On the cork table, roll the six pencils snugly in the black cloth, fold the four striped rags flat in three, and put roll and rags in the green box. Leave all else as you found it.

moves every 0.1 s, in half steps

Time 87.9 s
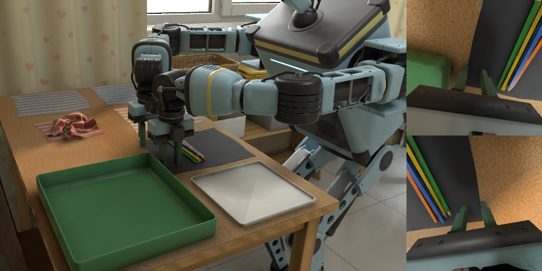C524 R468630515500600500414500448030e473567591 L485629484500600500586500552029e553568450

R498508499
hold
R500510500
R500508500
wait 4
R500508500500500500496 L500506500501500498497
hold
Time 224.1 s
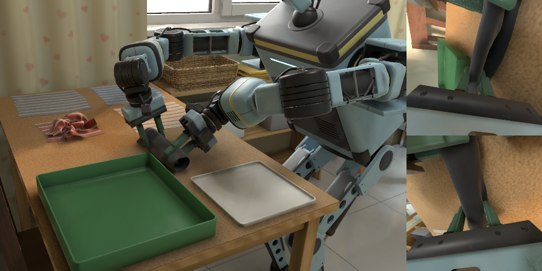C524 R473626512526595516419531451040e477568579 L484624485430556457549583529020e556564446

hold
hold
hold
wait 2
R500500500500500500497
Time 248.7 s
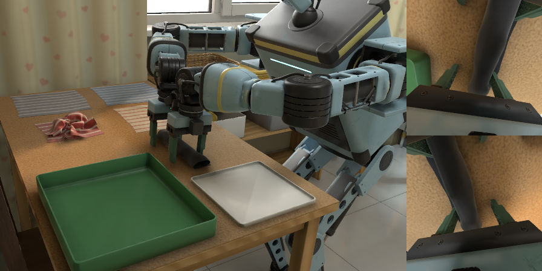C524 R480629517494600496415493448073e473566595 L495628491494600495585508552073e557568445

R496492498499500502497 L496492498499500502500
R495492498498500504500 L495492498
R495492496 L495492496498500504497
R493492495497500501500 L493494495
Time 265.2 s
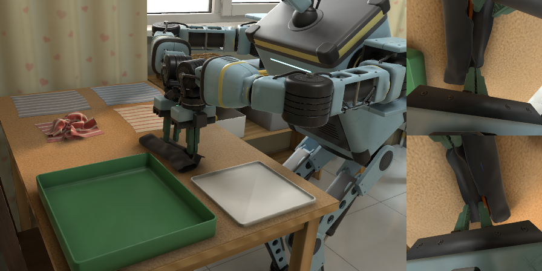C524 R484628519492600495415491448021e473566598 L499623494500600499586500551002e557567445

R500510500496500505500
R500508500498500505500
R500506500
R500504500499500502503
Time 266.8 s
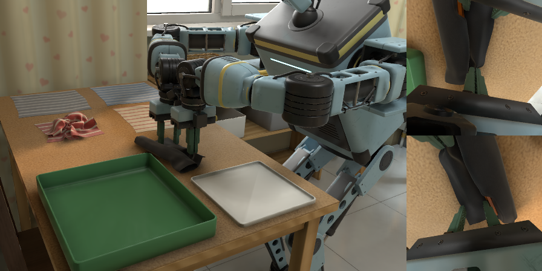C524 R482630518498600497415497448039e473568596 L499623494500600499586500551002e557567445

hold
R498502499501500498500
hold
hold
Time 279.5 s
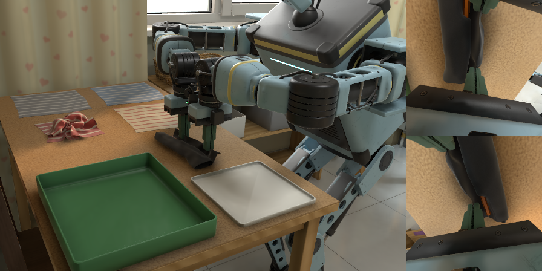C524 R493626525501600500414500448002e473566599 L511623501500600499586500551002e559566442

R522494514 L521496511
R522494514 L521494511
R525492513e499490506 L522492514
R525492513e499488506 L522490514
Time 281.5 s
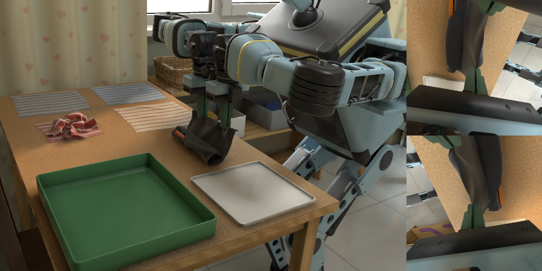C524 R506613532501600500414500448002e473559603 L521609507500600499586500551002e560559442

R502494501 L500494500
hold
hold
hold
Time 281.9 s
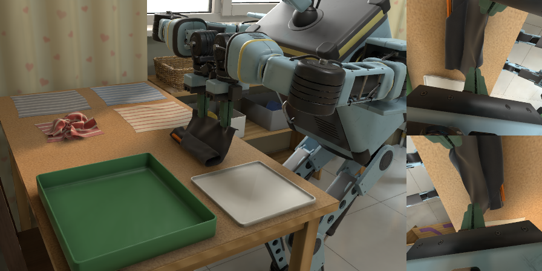C524 R506612532501600500414501448002e473559603 L521608507500600499586500551002e560559442

hold
hold
hold
hold
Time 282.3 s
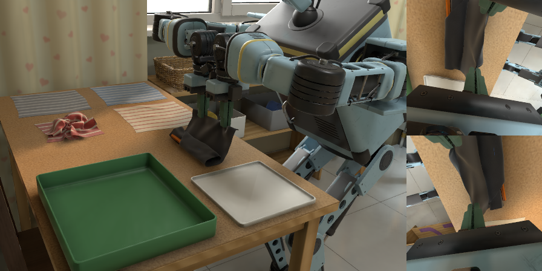C524 R506612532501600500414501448002e473559603 L521608507500600499586500551002e560559442

hold
hold
hold
hold
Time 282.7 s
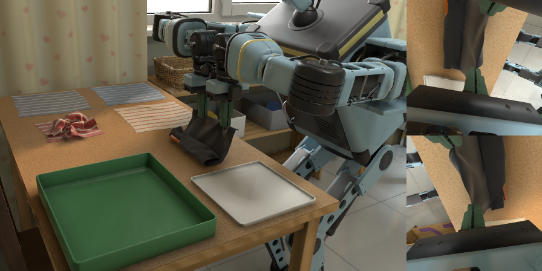C524 R506612532501600500414501448002e473559603 L521608507500600499586500551002e560559442

R491488496 L491488496
R484476491 L484476491e502478501
R481472488 L481472489e502478501
R482476490e502484495 L483476488
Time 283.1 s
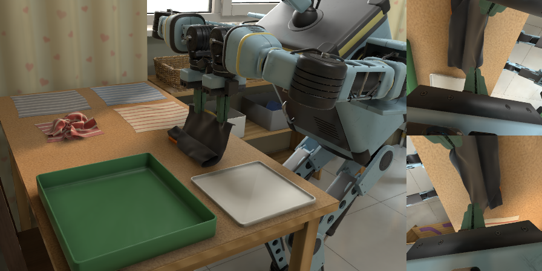C524 R503608530501600500414501448002e473557602 L518604506500600500586500551002e560556442

R482476490e502480501 L482476490
R484478491 L484478491
R484480491 L486480492
R486482492 L488484493
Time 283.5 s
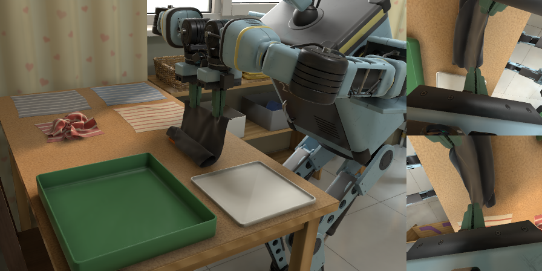C524 R500603529501600500414501448002e473554602 L515599503500600500586500551002e560553443

R488480493 L488480493
R490482493 L488482493
R490486493 L490484493
R490488493 L489486495
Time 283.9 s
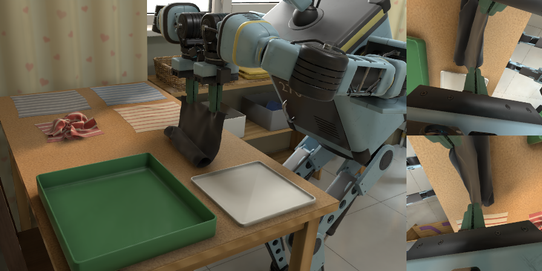C524 R497600527501600500414501448002e474552601 L513595502500600500586500551002e560552443

R492488494 L491488496
R493488497 L493490495
R495492498 L495492496
R495494498 L495494496
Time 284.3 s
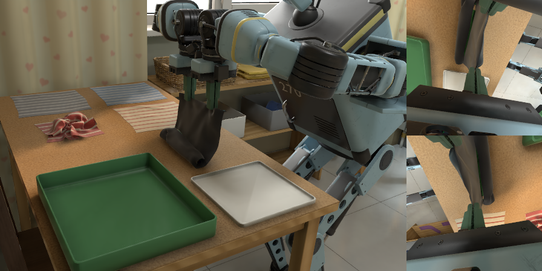C524 R496598526501600500414501448002e474551601 L511593501500600499586500551002e560551444

L496496498
R498498499
hold
hold
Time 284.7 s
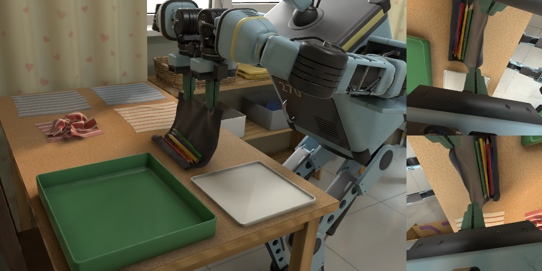C524 R495597526501600500414501448002e474551600 L511593501500600499586500551002e560550444

hold
hold
hold
hold
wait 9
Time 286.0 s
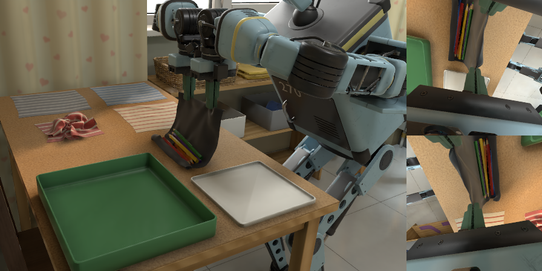C524 R495597526501600500414501448002e474551600 L511593501500600499586500551002e560550444

hold
hold
hold
hold
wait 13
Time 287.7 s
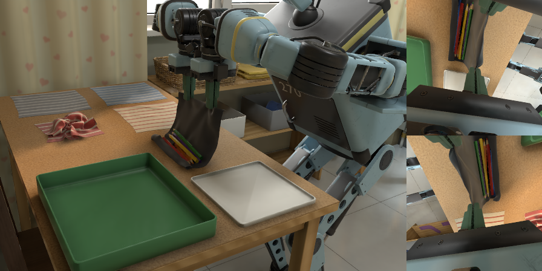C524 R495597526501600500414501448002e474551600 L511593501500600499586500551002e560550444

hold
hold
hold
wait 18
R514506508 L518508510
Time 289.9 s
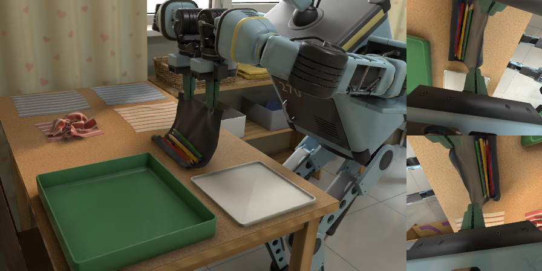C524 R495597526501600500414501448002e474551600 L511593501500600499586500551002e560550444

R528516516 L533518519
R533520519 L538524523
R533522519 L538528523
R531524518 L534530522
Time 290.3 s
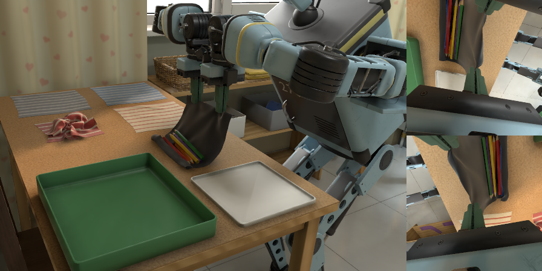C524 R502601530501600500414500448002e474553602 L518598506500600499586500551002e560553443

R529526519 L533530519
R527530518e499504506 L531530518
R528532516e499510502 L530532517e497512501
R525532513e497514501 L527536518e497512501
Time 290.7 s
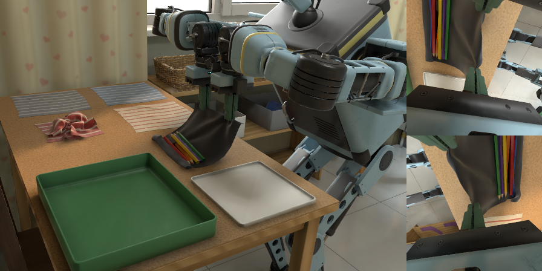C524 R508607534501600500414500448002e473555603 L525605510500600499586500551002e560556442

R523534512 L524538515e497514503
R520538513 L522540514
R519538512 L519540511
R516540509 L518542510
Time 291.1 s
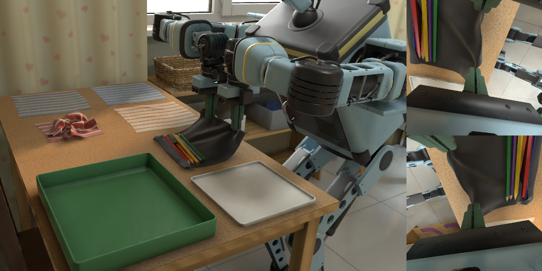C524 R513615537501600500414500448002e473559603 L530613513500600499586500551002e559560442

R513540506 L514542508
R510538507 L512540507
R508534506 L508538506
R507532503 L507536505
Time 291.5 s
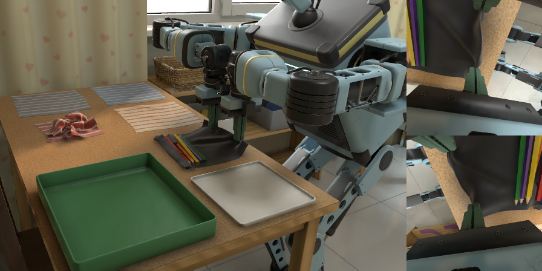C524 R515624538501600500414501448002e473564603 L532622514501600499586500551002e559565443

R505530502 L505530502
R504524502 L505524502
R502516501 L504518502
L502510501
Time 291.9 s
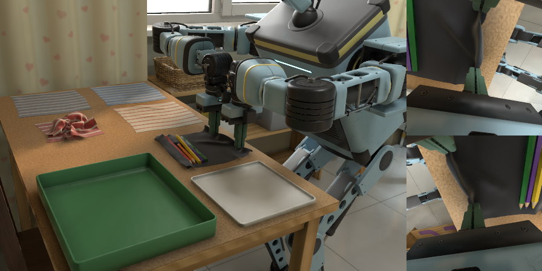C524 R516629538501600500414501448002e473567603 L533627515500600500586500551002e559569443

R502502501 L503506499500500500507
L504504500
R500500500 L505504502500500500518
L507500505
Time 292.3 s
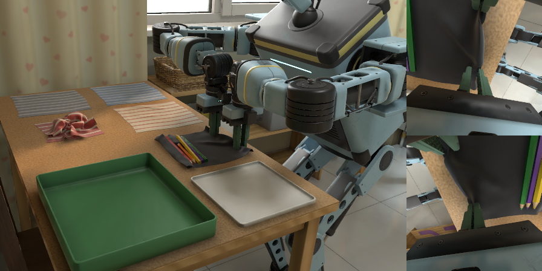C524 R516629538501600500414501448002e473567603 L534628515500600500586500551022e559569443

L508500506500500500508
L507498503
L505498502
L502488501
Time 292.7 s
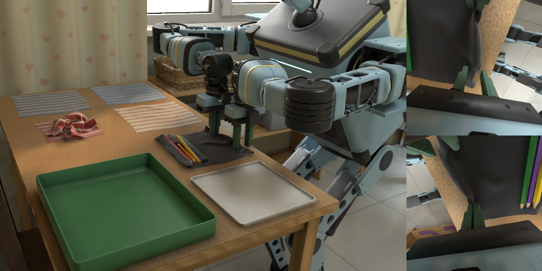C524 R516629538501600500414501448002e473567603 L536628516500600500586500551030e559569443

L502476501e499478502
L500466500
L498462499
L490466493
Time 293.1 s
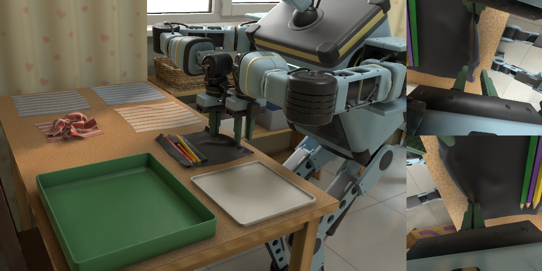C524 R516629538501600500414501448002e473567603 L536621516500600500586500551030e559565443

L480474487498500499496
L466478478
L456478472500500500494
L445480465
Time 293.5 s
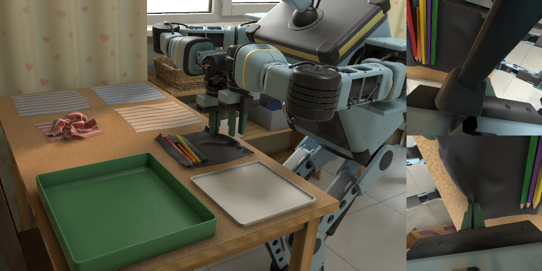C524 R516629538501600500414501448002e473567603 L529616512500600499586500551023e560562442

L441484461500500500497
L442488464
L445492465500500500497
L446498468e496494505
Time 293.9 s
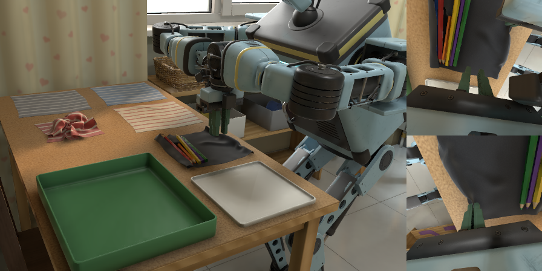C524 R516629538501600500414501448002e473567603 L516613504501600499586500551017e560561441

L448504469500500500497
L448508469
L448512469
L452514470
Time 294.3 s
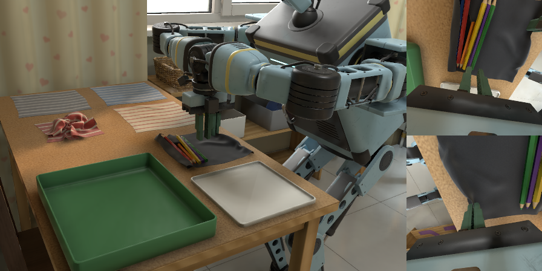C524 R516629538501600500414500448002e473567603 L506614497501600500586499551014e559562443

L457512474499498502497
L467508481
L477506488
hold
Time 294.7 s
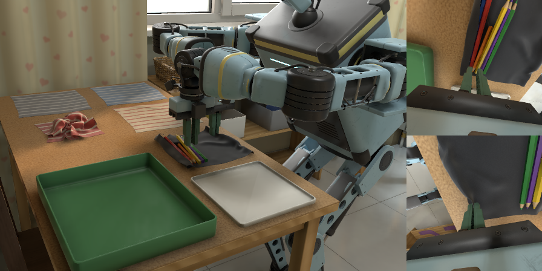C524 R516629538501600500414501448002e473567603 L497617492501600499585500552011e557564445

L496502498
hold
hold
hold
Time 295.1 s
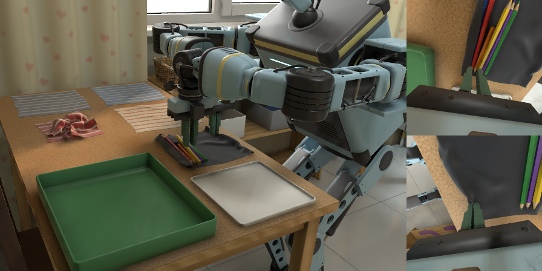C524 R516629538501600500414501448002e473567603 L497617492500600499586500552011e557564445

hold
hold
hold
hold
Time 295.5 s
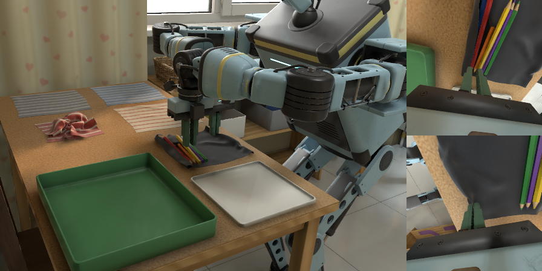C524 R516629538501600500414501448002e473567603 L497617492500600499585500552011e557564445

hold
hold
L503514503
L503528508e500508500
L504532511
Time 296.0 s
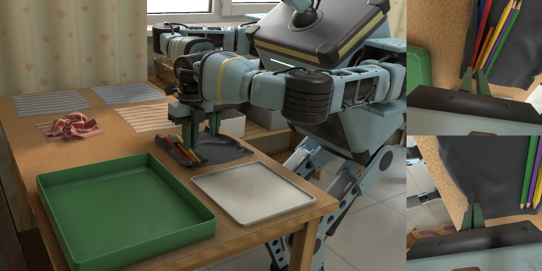C524 R516629538501600500414501448002e473568603 L497621493500600499585500552011e557565445

L503526508
L503520508
L502516505
L503514503
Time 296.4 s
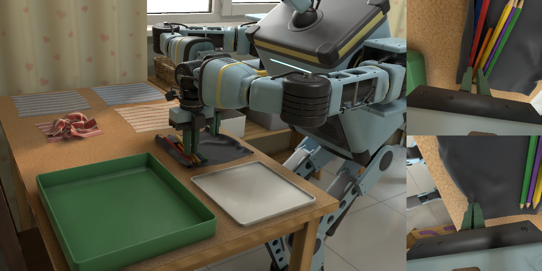C524 R516629538501600500414501448002e473567603 L498625494500600499585500552011e556567446

L501510503
hold
hold
hold
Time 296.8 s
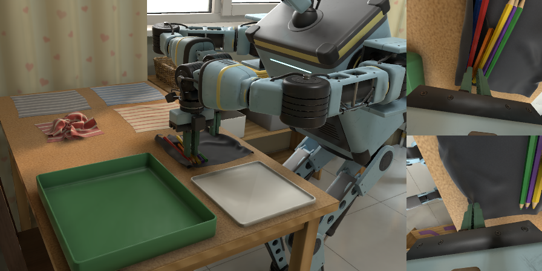C524 R516629538501600500414501448002e473568603 L498626495500600499585500552011e556568446

hold
hold
L500502500
hold
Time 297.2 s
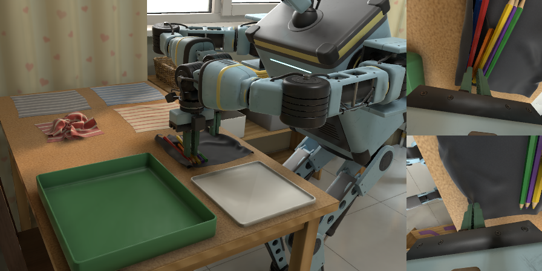C524 R516629538501600500414501448002e473568603 L498626495500600499585500552011e556568446

L500504500
L500500500
hold
hold
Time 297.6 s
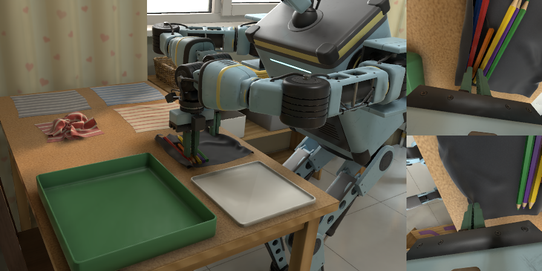C524 R516629538501600500414501448002e473568603 L498626495500600499585500552011e556568446

hold
hold
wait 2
L500502500500500500503
hold
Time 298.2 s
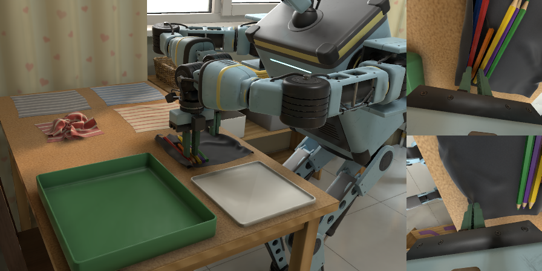C524 R516629538501600500414501448002e473568603 L498626495500600499585500552014e556568446

L500502500500500500505
hold
L500500500500500500507
hold
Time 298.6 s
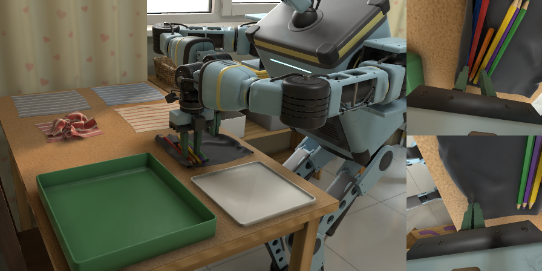C524 R516629538501600500414501448002e473568603 L498626495500600499585500552026e556568446

L502500501500500500508
hold
L502500501500500500506
hold
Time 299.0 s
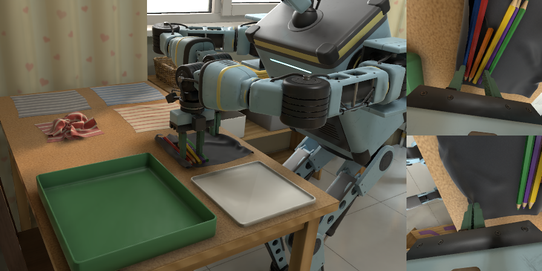C524 R516629538501600500414501448002e473568603 L498626495500600499586500552040e556568446

hold
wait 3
L500500500500500500503
L500500500500500500503
hold
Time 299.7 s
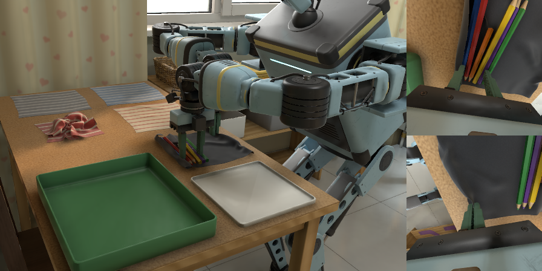C524 R516629538501600500414501448002e473568603 L498626495500600499585500552043e556568446

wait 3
L500494500
L500490500501502498497
L498492504
L497498507502500496494
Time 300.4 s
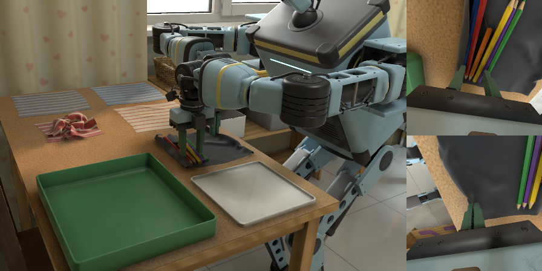C524 R516629538501600500414501448002e473568603 L498625495501600500586499551040e556568446

L494500515504502495500
L491500520506504492493
L489500526507504490500
L487500529507504490493
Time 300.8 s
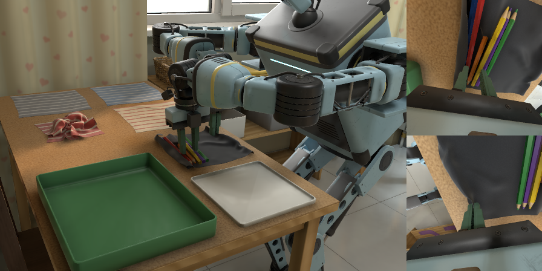C524 R516629538501600500414501448002e473568603 L496625499507600503587493549027e553569450

L488500527507504490500
L488500527507504488494
L489500526507504490500
L490500524506504492500
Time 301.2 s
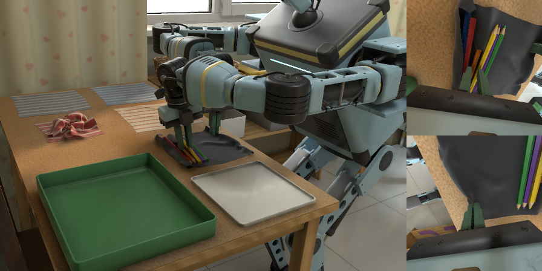C524 R516629538501600500414501448002e473568603 L494625505515599508587483546014e549570457

L493500516505502493500
L496500509
L498502505
L499504502500500500497
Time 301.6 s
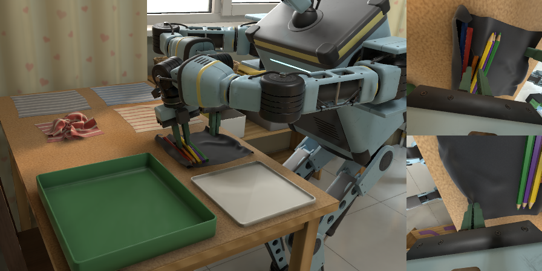C524 R516629538501600500414501448002e473568603 L493625508518598510587479545014e547571461

L500506500500500500497
L501506498
hold
hold
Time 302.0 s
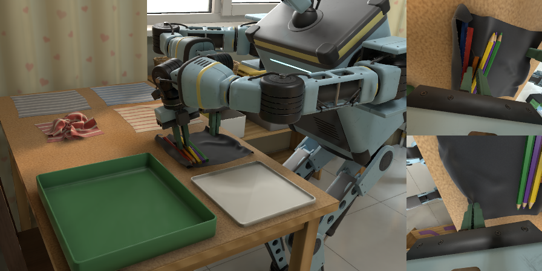C524 R516629538501600500414501448002e473568603 L493626508518598510587479545011e547572461

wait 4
L500502500
hold
L500504500
hold
